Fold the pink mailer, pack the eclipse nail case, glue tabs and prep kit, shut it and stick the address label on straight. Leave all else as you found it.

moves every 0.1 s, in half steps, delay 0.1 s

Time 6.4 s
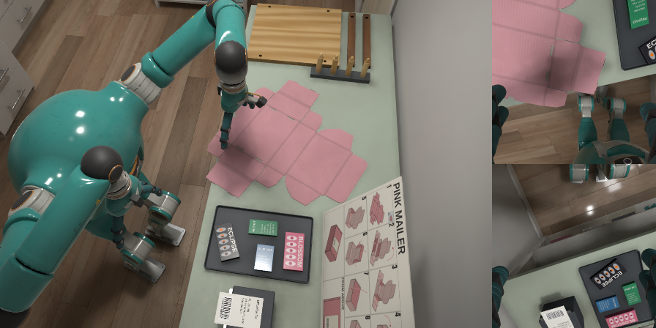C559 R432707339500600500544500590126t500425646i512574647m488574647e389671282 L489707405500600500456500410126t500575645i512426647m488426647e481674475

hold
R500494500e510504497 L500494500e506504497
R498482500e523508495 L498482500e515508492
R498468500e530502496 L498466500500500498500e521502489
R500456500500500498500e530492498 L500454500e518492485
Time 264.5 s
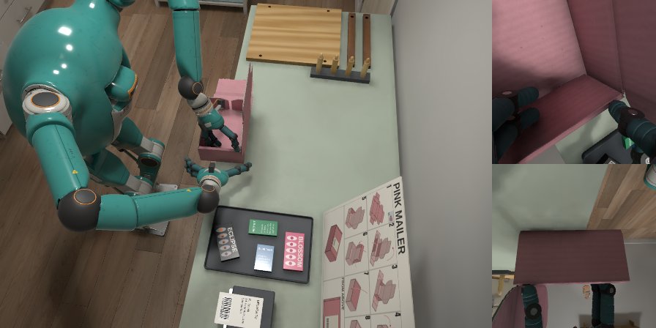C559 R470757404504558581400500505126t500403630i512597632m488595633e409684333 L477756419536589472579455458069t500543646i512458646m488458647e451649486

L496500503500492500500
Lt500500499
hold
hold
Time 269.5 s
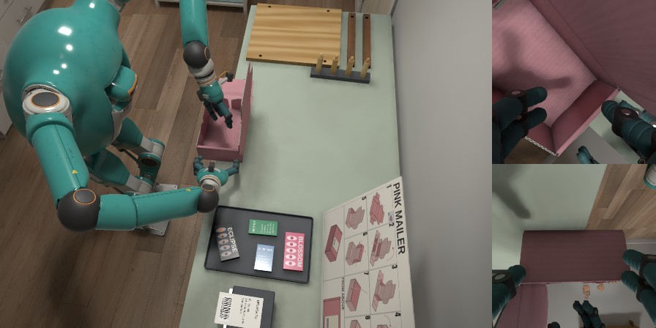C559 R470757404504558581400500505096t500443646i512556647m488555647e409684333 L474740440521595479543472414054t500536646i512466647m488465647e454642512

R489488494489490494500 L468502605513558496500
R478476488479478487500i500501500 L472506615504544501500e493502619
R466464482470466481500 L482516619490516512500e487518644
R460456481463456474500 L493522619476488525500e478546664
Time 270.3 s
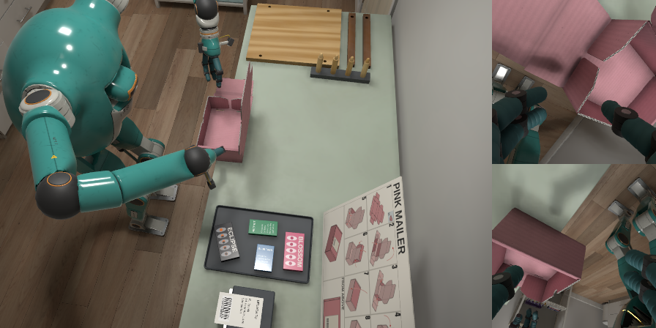C559 R461745401494590544417520448100t500441646i512558647m488558646e407666336 L467748487500587451553458426054t500536646i512466647m488465647e439661575

R519488539456450471500 L478540583458452540500
R522490545457452473500 L472542560458454538500
R522492543461456474500 L468540540462458535500
R521494537466462478500 L468536528467462532500
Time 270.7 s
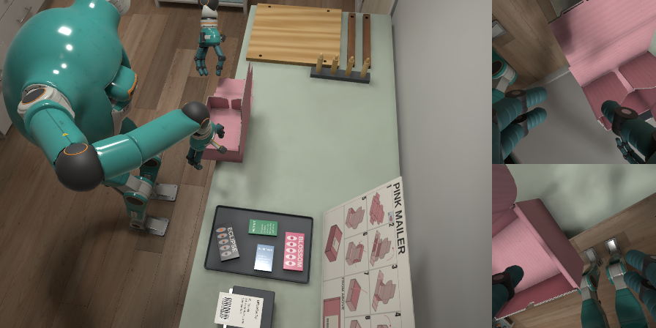C559 R467743410506599510450512414100t500441645i512558647m488558646e419658348 L460757501500565424587463469054t500536646i512466647m488465647e423673591

R518496533468464479500e538468556 L467534522469466530500
R518502535468462477500e539472562 L467534520469466530500
R519508537468462477500e540478566 L465534518469464530500
R516532532472466481500e542494564 L469534518470466528500
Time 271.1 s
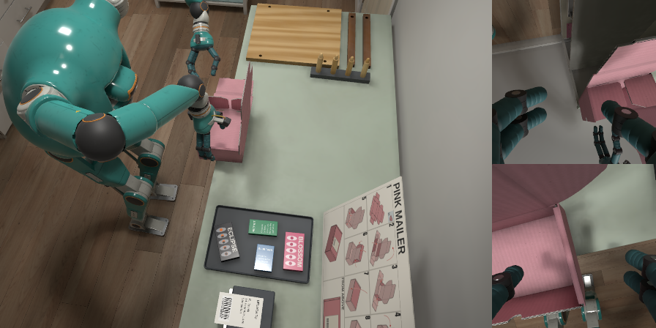C559 R471743416520598492474498404100t500441646i512558647m488558646e428652362 L454763505508549413598478497054t500536646i512466647m488465647e419677593

R512574520479476485500 L474528515474470525500
R506600511488488492500 L481520509481478518500
R503592506495496497500 L491510504491490508500
R500570500
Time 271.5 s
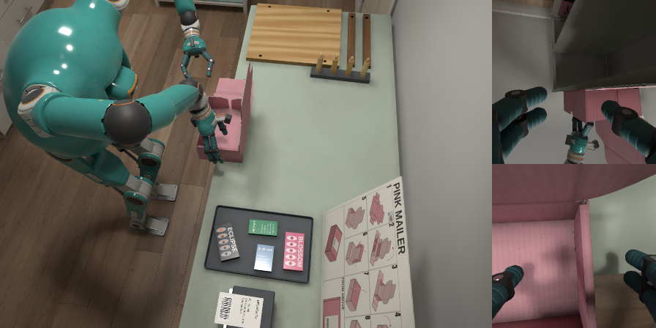C559 R473761419529595485485489402100t500441646i512558647m488558646e437661371 L450768507517538409599492515054t500536646i512466647m488465647e420682594

R500552500 L500500500500500500500
R500536500e512522510
R500518500
hold
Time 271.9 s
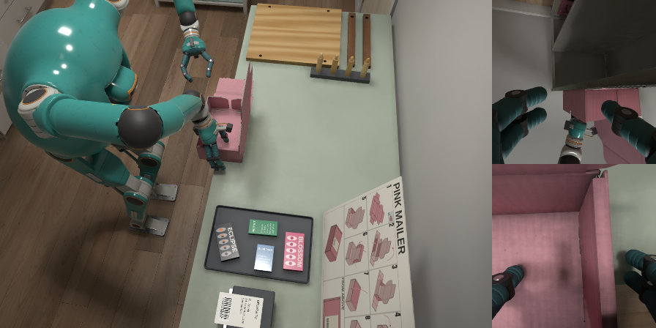C559 R473768420529595486485490402100t500441645i512558647m488558646e440665372 L450768507517537409599492515054t500536646i512466647m488465647e420682594

hold
hold
hold
R498508498496500501500
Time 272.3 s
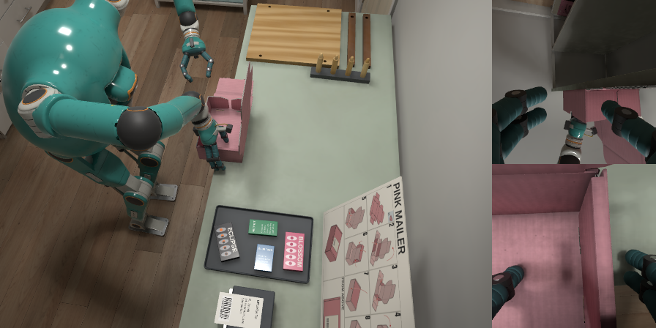C559 R473768420530595487485491402100t500441645i512558647m488558646e439665372 L450768507517538409599492515054t500536646i512466647m488465647e420682594

L502498500
hold
hold
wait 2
Rt500499501 Le494506503
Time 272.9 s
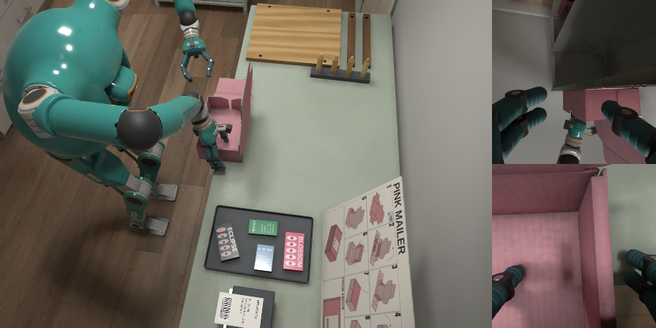C559 R473768419530594487485491402100t500441645i512558647m488558646e439665372 L450768507517538409599492515054t500536646i512466647m488465647e420682594

hold
Le489506506
Rt500499500
Le489506506
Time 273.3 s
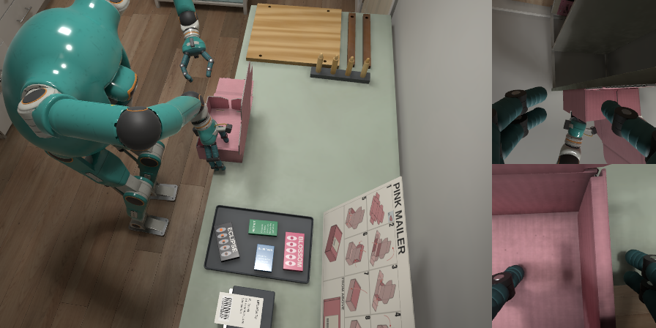C559 R473768419530594487485491401100t500441646i512558647m488558646e439665371 L450768508517538409599492515054t500536646i512466647m488465647e418683595

hold
Rt500499500 Le489506506
hold
hold
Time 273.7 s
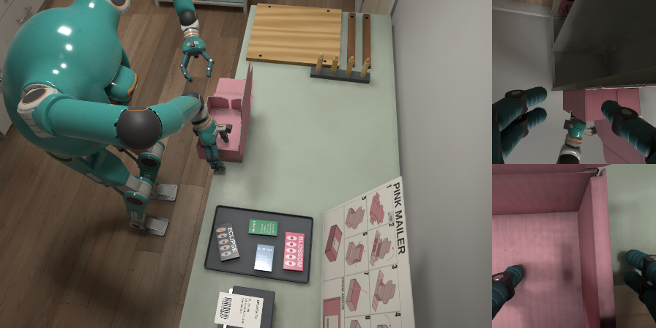C559 R473768419530594487485491401100t500441646i512558647m488558646e439665372 L450768507517538409599492515054t500536646i512466647m488465647e416684596

hold
hold
R500510498 L513526502500502500500
R500512498 L527548501
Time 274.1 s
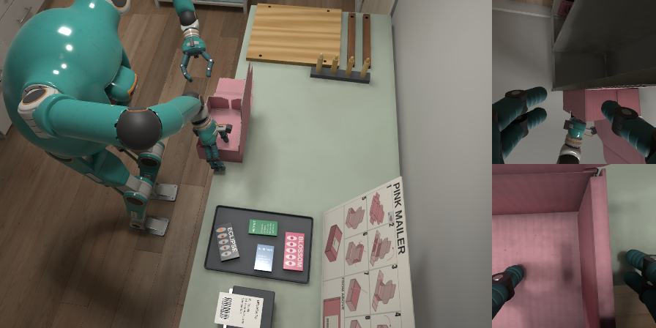C559 R473768419530594487485491402100t500441646i512558647m488558646e439665372 L450768508517537409599492515054t500536646i512466647m488465647e417686596

Rt500499500 L542548499500502500500
L554534493500502500500
L559518488
L557502488502502500500
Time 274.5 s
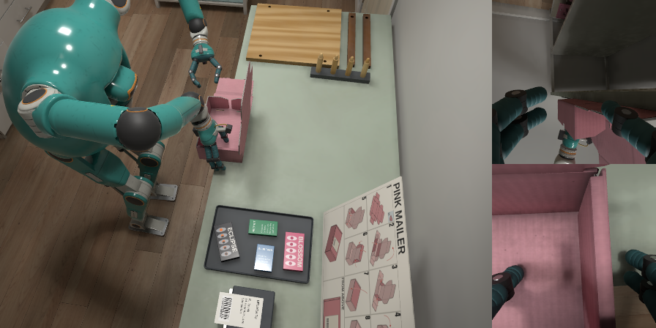C559 R473768419530594488485492401100t500441645i512558647m488558646e439665371 L460777507515537408599492513054t500536646i512466647m488465647e424695593

L543478488505504493500
L527454489509508484500
L517428483517516471500
L511412472524526461500
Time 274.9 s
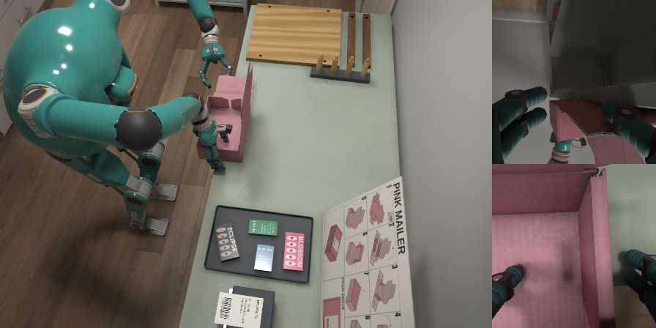C559 R473768419530595488485492401100t500441645i512558647m488558646e439665371 L468770504514541410598483507054t500536646i512466647m488465647e424689593

L508412452525532457500
L507422434525534455500
L506442420525536455500
Rt500498501 L507460413525538457500
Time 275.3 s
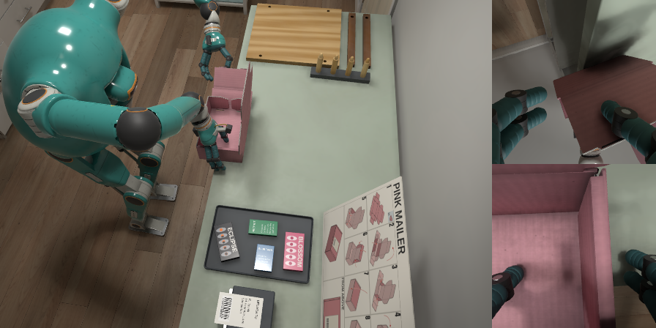C559 R473768419530594487485492401100t500441645i512558647m488558646e439665371 L469752492508554416585453478053t500536645i512466647m488465647e427679590

Re506502511 L511474427528538461500t500501500e568464447
L515486449534540462500
L520494464538542461500
L521498472540540460500
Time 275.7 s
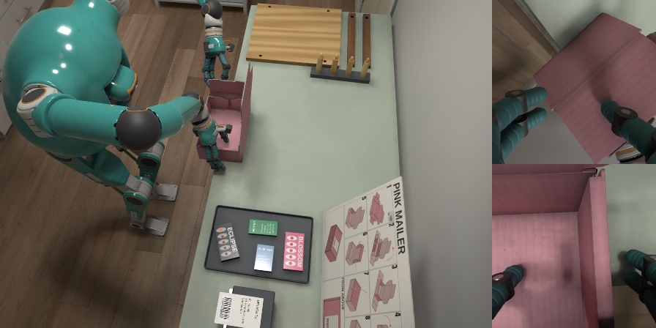C559 R473768419530594487485492401100t500441646i512558647m488558646e439665371 L471748478503570429557440443054t500536645i512466647m488465647e441671578

L522498474542540460500t500501500
Rt500498500 L520498474542540460500e543450423
L519504472544540460500
Rt500498499 L517508473543538458500t500503501
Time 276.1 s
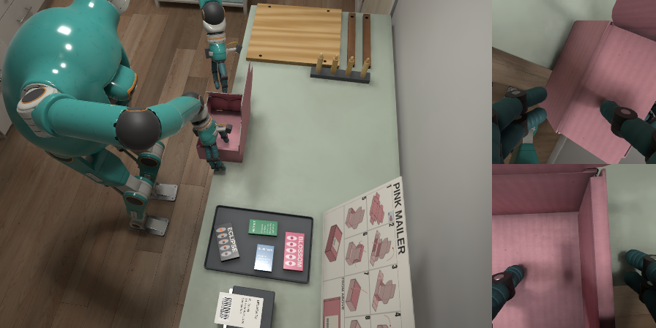C559 R473768419530594488485492401100t500441646i512558647m488558646e439665371 L475748473509587452517452414052t500534645i512466647m488465647e451660562

L515516471543536458500
L513526471543532458500t500504501
L506536479538516461500
L500542486529500467500
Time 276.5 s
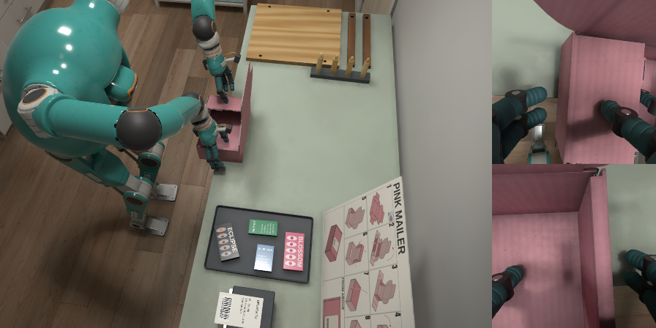C559 R473768419530594487485492401100t500441645i512558647m488558646e439665371 L479752468529593478483482403055t500537646i512466647m488465647e459656541

L497530492517494481500t500501500e521512433
L500512498e505498471
Rt500499501 Lt500499500e501500492
L500504502500500500500
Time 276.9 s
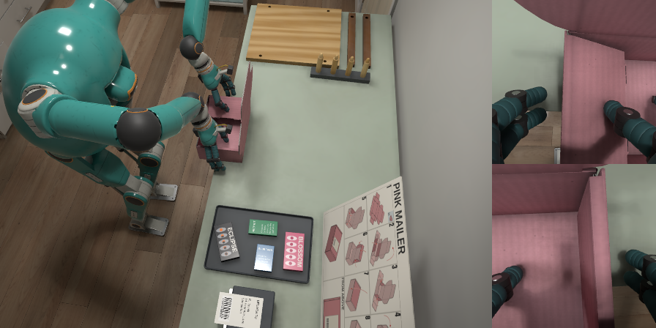C559 R473768419530594488485492401100t500441645i512558647m488558646e439666371 L479757467541591488484494401056t500539646i512466647m488465647e461657533

Lt500498500
R498512500 Lt500498500
Lt500497500
hold
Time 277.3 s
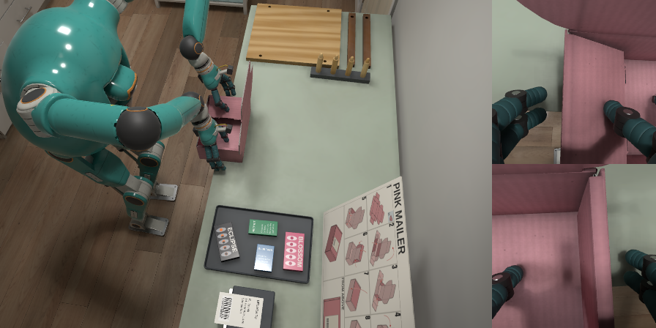C559 R473768419530594488485492401100t500441646i512558647m488558646e439665372 L479757467541590488484494401056t500538646i512466647m488465647e462657533

R498512498t500499500 L500504502502500500500t500494500i500505500m500505500
L498510498501500496500
L493516497501500492500i500506500m500506500
L491520495501500492500t500499500i500506500m500506500
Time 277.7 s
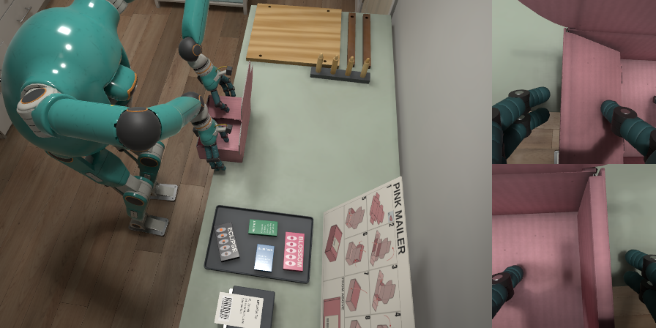C559 R473768419530594488485492401100t500440645i512558647m488558646e439665371 L478758466544589488484495401047t500534646i512470647m488469647e463659531

L491520495501500492500i500506500m500506500
Rt500500501 L491520495501498492500i500506500m500506500
L491520495501498492500i500506500m500506500
L496518499501500494500i500501500m500506500e507512483
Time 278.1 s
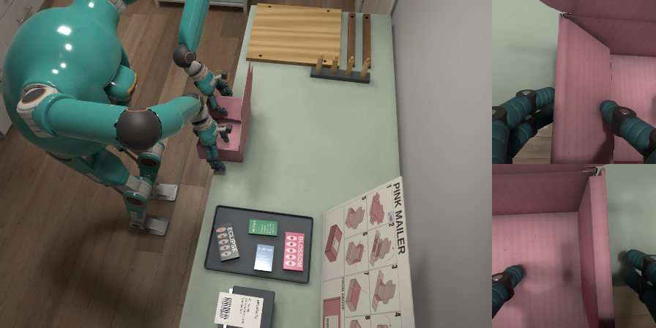C559 R473768420530594488485492401100t500441646i512558647m488558646e439665371 L476762466550586489485496401043t500535646i512475647m488475647e465663527

L498516500499502496500t500492498i500506498m500506498e504508489
Rt500499500 L500514502t500480494i500514495m500513495
L501512504500500498500t500471490i500522492m500520492
L501512504500500498500t500475491i500521492m500521492
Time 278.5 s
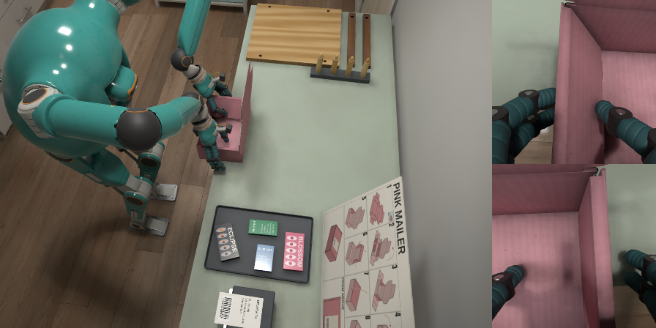C559 R473768420530594488485492401100t500441646i512558647m488558646e439665371 L476765467552584489485496401022t500521642i512482645m488482645e465665526

L498512500500502498500t500482494i500522492m500522492
L498512500i500522492m500521493
L498512502500500500500
L499512504t500483494i500520492
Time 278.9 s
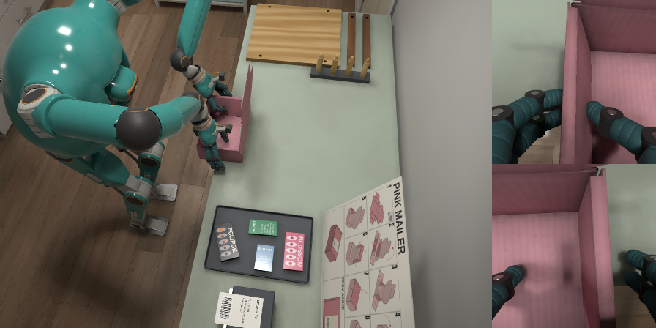C559 R473768420530594487485492401100t500441646i512558647m488558646e439665371 L476765468554583489484497401018t500520642i512485645m488485644e466666526

Rt500499500 L499512504m500518493
L499514506500500502500
L499514508
L499514508
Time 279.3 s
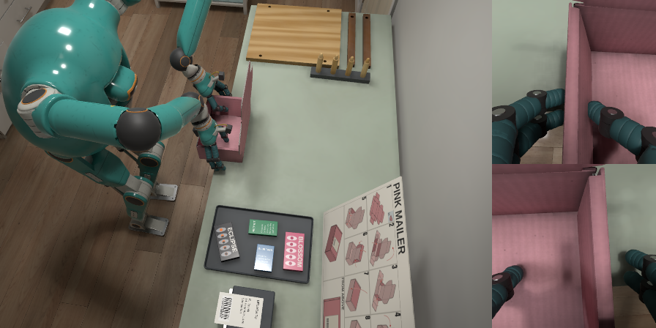C559 R473768419530594488485492401101t500440645i512558647m488558646e439665371 L476765468555583488484496401017t500520643i512486645m488487644e466666527

L500514510502500500500
L500514512
L500514512t500480492i500517493
hold
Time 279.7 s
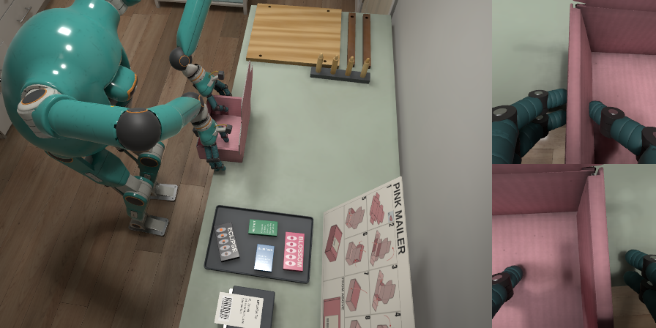C559 R473768419530594488485492401101t500440645i512558647m488558646e439665371 L476765469556582487484496401017t500521643i512488645m488488644e466667528

Rt500501501
Li500516493m500514494
hold
L500514512502500502500
L500512512498502502500
L500512514494504503500
Rt500502500 L502510512491506504500
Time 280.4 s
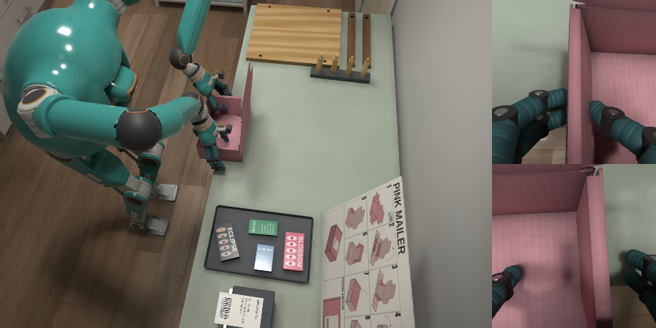C559 R473768420530594488485492401102t500439645i512558647m488558646e439665371 L476765469555582484482493402017t500521643i512488645m488488644e465667532

L502508512489508504500
Rt500504501 L502506510489510504500
L502504510489510504500e489516555
Rt500505501 L502502510489508504500t500477490i500514493m500512495e489518551
